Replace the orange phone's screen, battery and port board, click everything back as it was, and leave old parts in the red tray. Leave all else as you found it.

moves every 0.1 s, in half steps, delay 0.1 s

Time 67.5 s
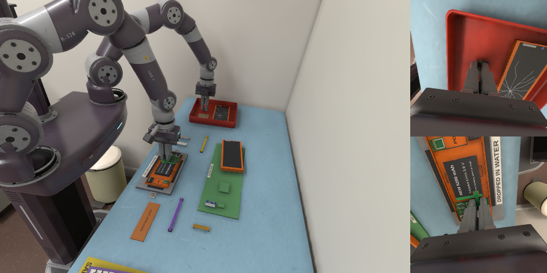C535 R472631398500600499402500521009e444514377 L506632499499600500599501485009e467524472

R498512500
R498510500 L500500500
R498504500
R498500500
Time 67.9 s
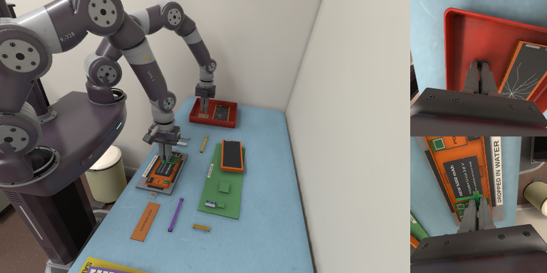C535 R472632398501600499402501521009e444514377 L506633499500600500599500485009e468525472

hold
hold
L498498498
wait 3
R498500500500500500510 L498498500500500500510
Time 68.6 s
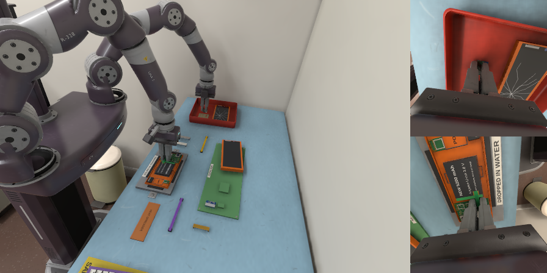C535 R472632398500600499402501521009e444514377 L506633499500600500599501485009e467525472

R498500500500500500509
hold
hold
R498492498 L498490498
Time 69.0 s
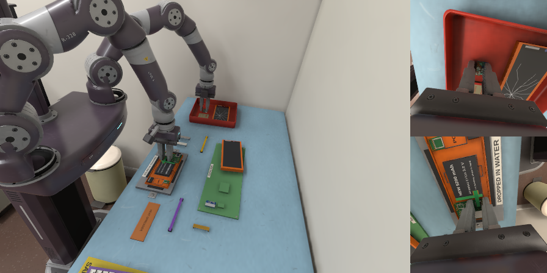C535 R472632399500600499402501520018e444514377 L506634499499600500599501485019e467525472

R498474498 L498476498
R503464492502506500500 L498460498
R513470481502518500500 L498446496
R526480466500532500500 L499444486498500500500
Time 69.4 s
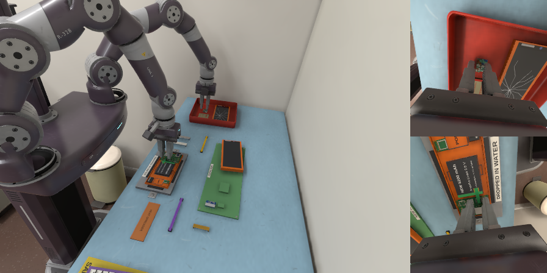C535 R472628398500600500402500522018e442511375 L506629499500600500599500485019e466522471

R540484449500548500500 L499462464496500500500
R548488438500558500500 L497482434494502500500
R549494434500562500500 L495490400490502503500
R551498434500564500500 L495492378488502503500
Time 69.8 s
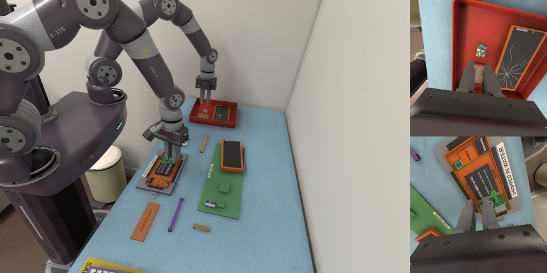C535 R480624389500600500415500552018e445510368 L506621492500600498599500484019e463516466

R551498434500564498500 L495496370488502503500
R551498434500562498500 L494498368486502501500
R551498434500562498500 L495498370486502501500
R551500434500564500500 L494498368486502503500
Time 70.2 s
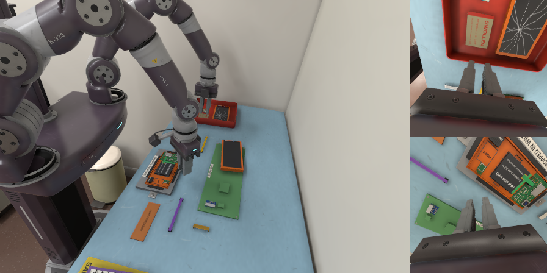C535 R491624375500600501448499585018e451511360 L505620465498599490599500483019e463511454

R551500434500562500500 L495500370486502503500
R551504434498562498500 L495504370486502501500
R550516438498560498500 L495516374486502501500
R544524447500552498500 L496532388486502503500
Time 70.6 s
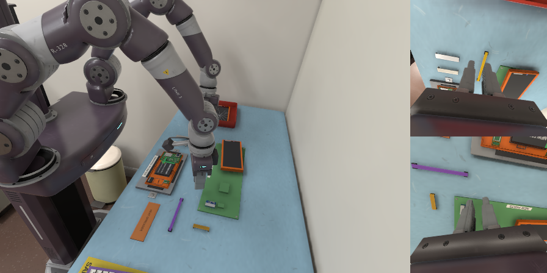C535 R503624361500600501493499600018e457515352 L505621437496598482598500481019e464510442

R533526457500540498500 L498548416490502503500
R520520474500526498500 L498546446494502500500
R507510489 L496526476
hold
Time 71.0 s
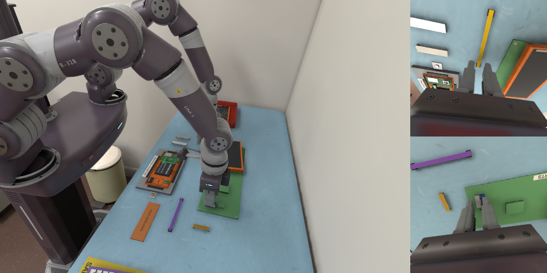C535 R511630352501600501523499597018e463521348 L505630419494597476598501480019e469516434

hold
R498498500500500500500 L498500500
hold
hold
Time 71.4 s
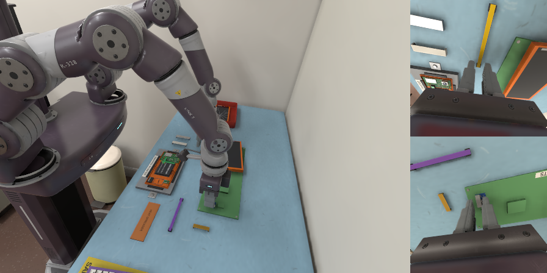C535 R511630352501600500524499597018e463521348 L504630418494597475598501480019e469517434

hold
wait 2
R498498502
hold
hold
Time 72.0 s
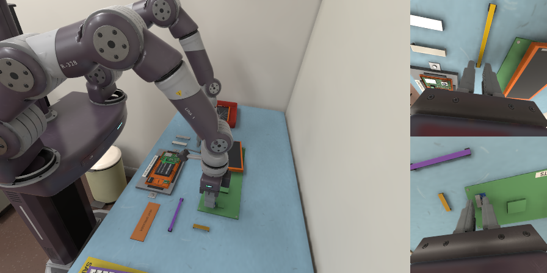C535 R511630352501600500524499597018e463521348 L504631418494597475598501480019e469517434

hold
R498504498 L498498500
R498512498498498500500
R498516498
R498514500
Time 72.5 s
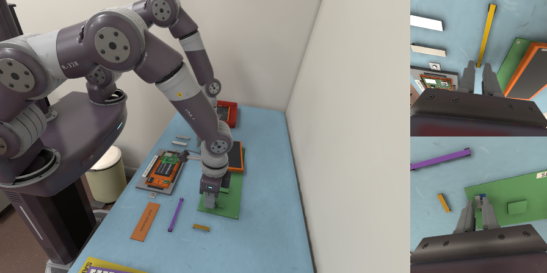C535 R511631352501600500524500597018e464522348 L504631418494597475598501480019e469517434

R498508500
hold
hold
R498498500500500500482
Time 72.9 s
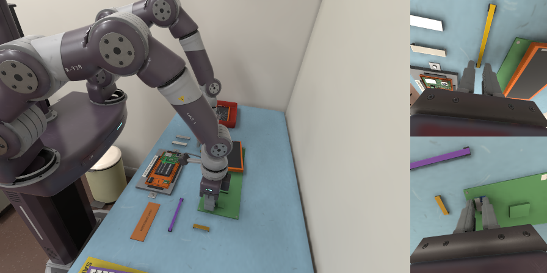C535 R511633352501600500523500597018e465523348 L504631418494597475598501480019e469517434

hold
hold
hold
R498494498
R498480498 L498492500
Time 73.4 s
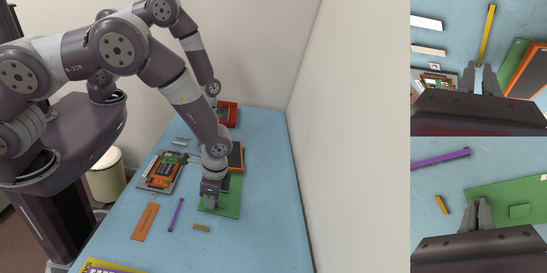C535 R511633352501600500523500597009e465523348 L504631418494597475598501480019e469517434

R494464500 L498484500
R477462510 L498464500
R455468519 L498450500
R428476531 L498470500
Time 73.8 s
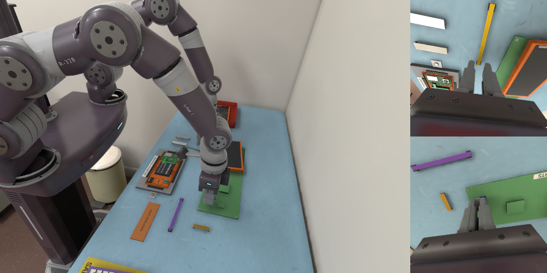C535 R509628352501600500523500597009e461519348 L505627419494597475598500480019e467514434

R409482541502498502500 L498504500
R401492543 L498526500498500500500
R399500543500498502500 L500534498
R399508543500498502500 L498530498
